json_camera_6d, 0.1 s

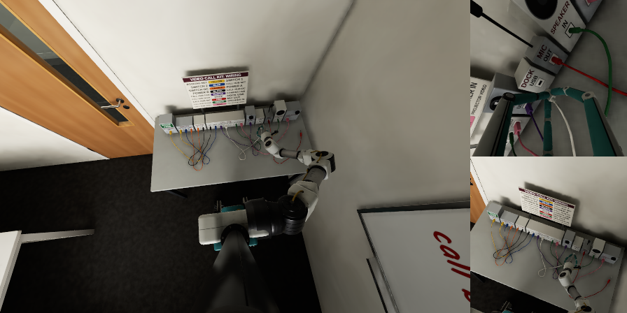R 214 -240 1330, -11 -59 80, 7 80 60, 7, tips 0 -4 196, 12 5 199, -12 4 199. Base. Camera 1203, 0 -36 -93
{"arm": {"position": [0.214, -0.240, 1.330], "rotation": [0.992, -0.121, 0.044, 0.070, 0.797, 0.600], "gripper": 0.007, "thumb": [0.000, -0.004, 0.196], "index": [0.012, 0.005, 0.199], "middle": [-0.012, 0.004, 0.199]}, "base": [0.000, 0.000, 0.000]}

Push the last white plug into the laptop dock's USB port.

{"arm": {"position": [0.213, -0.253, 1.334], "rotation": [0.988, -0.148, 0.046, 0.091, 0.795, 0.600], "gripper": 0.000, "thumb": [0.000, 0.001, 0.195], "index": [-0.010, -0.001, 0.191], "middle": [0.010, -0.001, 0.190]}, "base": [0.000, 0.000, 0.000]}
